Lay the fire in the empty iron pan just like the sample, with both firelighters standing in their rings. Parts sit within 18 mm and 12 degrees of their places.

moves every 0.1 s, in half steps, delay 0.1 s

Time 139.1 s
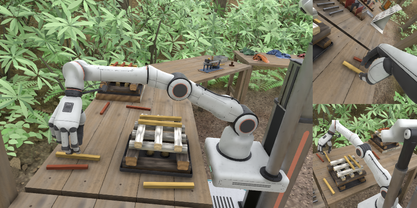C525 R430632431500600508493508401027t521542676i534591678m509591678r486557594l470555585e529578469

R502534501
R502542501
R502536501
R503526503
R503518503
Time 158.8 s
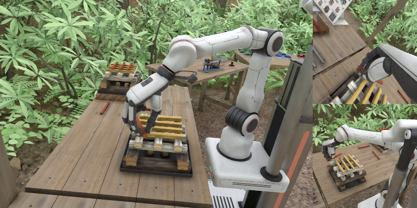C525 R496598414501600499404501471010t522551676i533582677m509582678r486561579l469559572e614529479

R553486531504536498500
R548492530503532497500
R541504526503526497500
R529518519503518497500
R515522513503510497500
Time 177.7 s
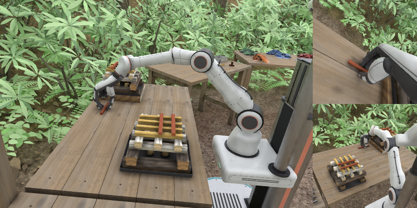C525 R433642544502600500400502509023t521544676i534588678m509589678r486557594l470555585e560558508

hold
Ri499501500
Rt500502500i500499500m500498500
Rt500504500i500496500m500496500
Rt500504500m500496500
Rt500504500i500496500m500496500
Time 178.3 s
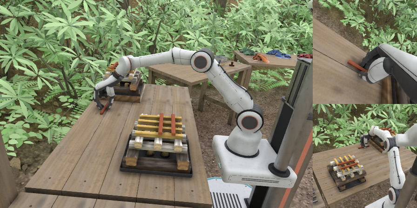C525 R433642544501600500400501509018t521547676i534587678m509586678r486557594l470555585e560558508

Rt500504500i500496500m500496500
Rt500499500i499500500m501500500
Rt500503499i499498499m500499499r500500499l500500499
Rt501507498i499497499m500497499r500500496l501500496
R504500498t501508498i500496499m500496499l501501496
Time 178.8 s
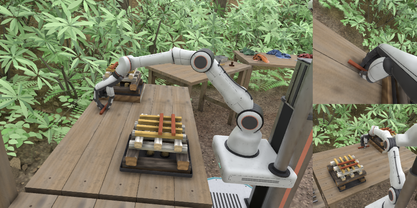C525 R433643544501600500400501509012t521550676i533584678m509583677r486557593l470555584e560558508

R505484497i500496499r500500496l501501496
R508464491r500500496l501501496
R519446471r500501496
R532444449r500501496l500501497
R542446434r500501496l500501497
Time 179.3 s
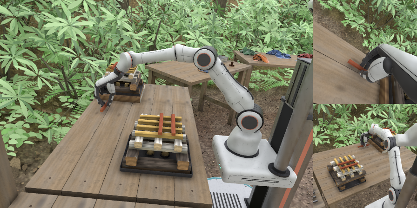C525 R436635540502600499400502509010t522551676i534583678m509582678r486558586l470557577e562555506

R548448423501498498500
R552452421m499496498r500501496l500501497
R552454419
R552456419498498499500
R552458419i499496499m500497499r499502498l500501499
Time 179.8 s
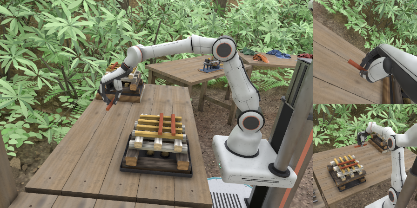C525 R448623522501600500400501508010t522551676i534583677m509582677r486559581l469558573e578541495

R553460417
R555462415500498497500
R553464417
R553464417
R553466417498498496500
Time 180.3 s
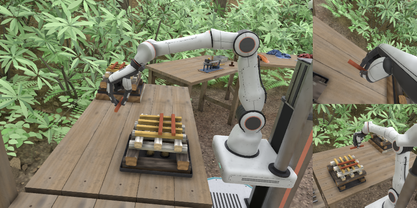C525 R463612497501600501400501507010t522551676i533583678m509582677r486560579l469559572e596532486

R555466415
R555468415498498499500
R553468417
R555470415498498499500
R555472415
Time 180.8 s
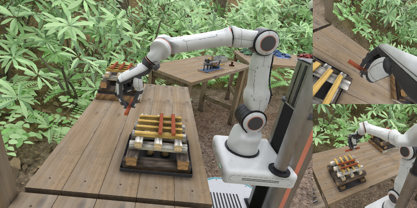C525 R476605477501600500400501506010t522551676i533583678m509582677r486560579l469559572e612529482

R555474415500498497500
R555476415
R553480417
R549488426497498497500
R541496435497496497500
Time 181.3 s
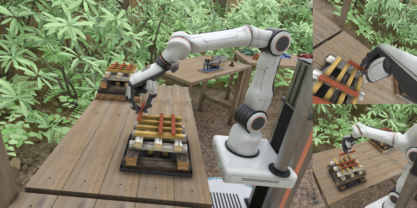C525 R492598452501600501400501505010t522551676i533583678m509582677r486560579l469559572e624529483

R532504449
R520516467
R510526485
R504524495
R501516498
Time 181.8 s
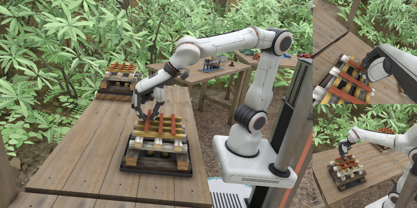C525 R498602442502600500400502504010t522551676i533583678m509582677r486560579l469559572e626529485

R502508501500500500500
R500502503
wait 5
R500500503
hold
hold
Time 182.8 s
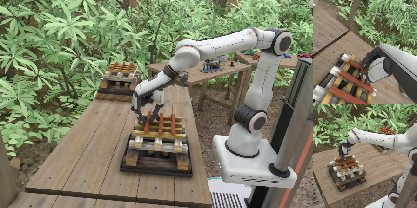C525 R498604442502600500400502504010t522551676i533583678m509582677r486560579l469559572e626529485

hold
R500500503t500503499i500498499m500498499
R500502503t501500500i500499500m500499500
R502500501t500499500i500501500m500501500
R502492501t500499500i500502500m500502500
R502476501t500498500i500503500m500503500
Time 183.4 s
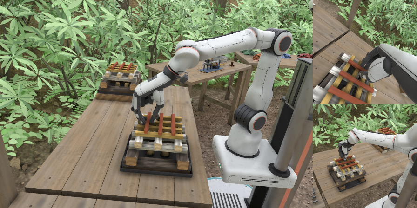C525 R498604443502600500400502504013t522549676i534583678m509583678r486560579l469559572e626529484

R506462499t500497500i500503500m500504500r500500501l500500501
R522450489t500496500i500504500m500505500r500496504l500499502
R542444478r500497509l501497507
R558440468t500498500r500499506l501498504
R569444461r500500504l501498507
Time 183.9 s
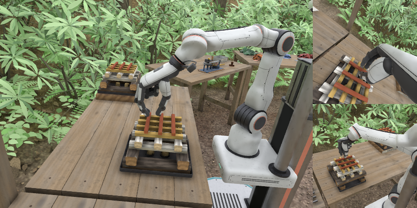C525 R504592439501600500400501504022t521545676i534588678m509589677r486557586l469557577e629529486

R573450459r500500503l501499506
R576450459
R574454460r500500503
R575454456r500500503l501500501
R571462458r500500503
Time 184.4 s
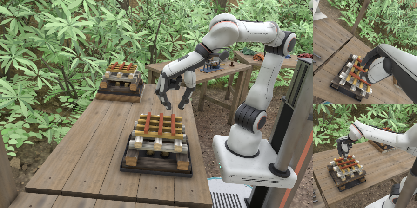C525 R524579428500600500400500504023t521545676i534589678m509589677r486557591l470556584e637531494

R565470463t500499500
R551482473
R537494481
R518500491
hold
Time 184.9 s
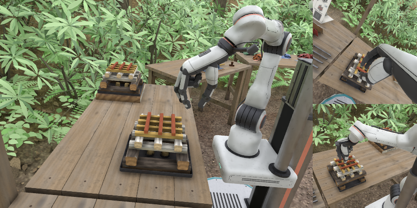C525 R538574420501600500400501504024t521544676i534589678m509589677r486557593l470556584e636532500

R500500500
hold
Rt500496500i500504500m500504500
R500500503t500491500i500510500m500510500
Rt500486500i500515500m500514500
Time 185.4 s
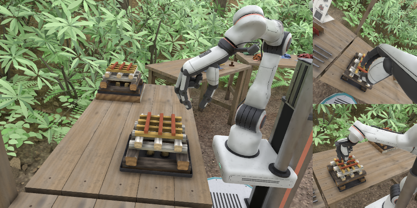C525 R538574420502600499400502504029t521541676i534591678m509592677r486557593l470556584e636532500

Rt500484500i500517500m500516500
Rt500483500i500517500m500517500
Rt500483500i500516500m500517500
Rt500487500i500512500m500512500
hold
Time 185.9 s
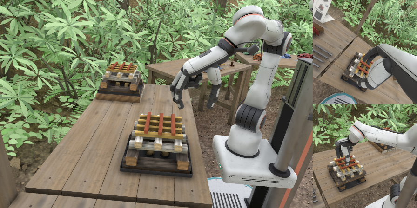C525 R538574420502600499400502504081t521516676i534618678m509618678r486557593l470556584e636532500

hold
hold
hold
hold
hold
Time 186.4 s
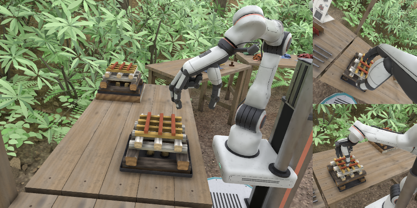C525 R538574420502600499400502504089t521511676i534622678m509622678r486557593l470556584e636532500

hold
hold
hold
hold
hold
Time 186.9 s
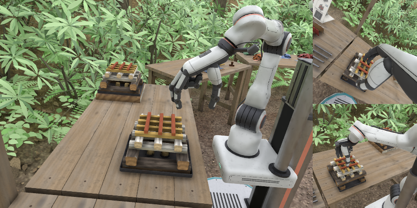C525 R538574420502600499400502504089t521511676i534622678m509622678r486557593l470556584e636532500

done
